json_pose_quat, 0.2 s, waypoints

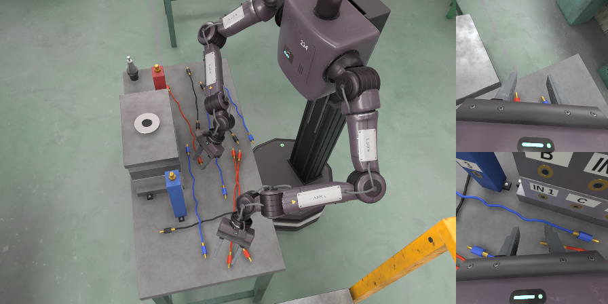R 505 1 76, 57 11 -81, 16 -99 -2, 43. L 592 412 168, 57 36 -74, 69 -70 19, 52. Base. Camera 750 716 1348, -25 -47 -85, -90 44 1
{"right": {"position": [0.505, 0.001, 0.076], "rotation": [0.035, -0.949, -0.072, -0.305], "gripper": 0.043}, "left": {"position": [0.592, 0.412, 0.168], "rotation": [0.052, -0.848, -0.386, -0.359], "gripper": 0.052}, "base": [0.000, 0.000, 0.000]}

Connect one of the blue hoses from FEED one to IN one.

{"right": {"position": [0.508, -0.017, 0.068], "rotation": [0.020, -0.942, 0.125, -0.312], "gripper": 0.040}, "left": {"position": [0.600, 0.395, 0.144], "rotation": [0.070, -0.837, -0.433, -0.329], "gripper": 0.049}}
